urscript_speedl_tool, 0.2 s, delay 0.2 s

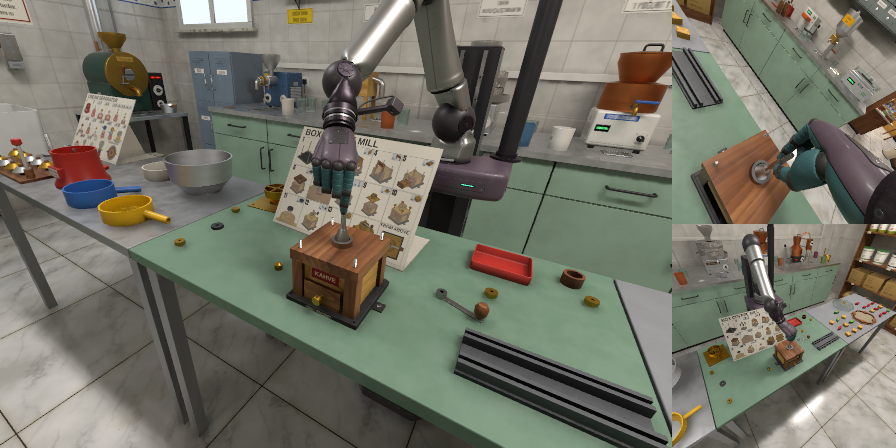R 22 220 519, 1 100 -6, -6 -6 -100, 0, tips 15 37 124, 17 56 126, 6 44 65, -9 41 58, -20 39 53. Base. Camera 419, 2 45 89, 100 -4 0

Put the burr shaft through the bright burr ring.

speedl(in_tool([0.000, 0.000, 0.000, 0.00, 0.00, 0.00]), a=5)
rq_move(255)
set_thumb([0.000, 0.000, 0.000])
set_index([0.000, 0.000, 0.000])
set_middle([0.000, 0.000, 0.000])
set_ring([0.000, 0.000, 0.000])
set_little([0.000, 0.000, 0.000])
set_base([0.000, 0.000, 0.00])
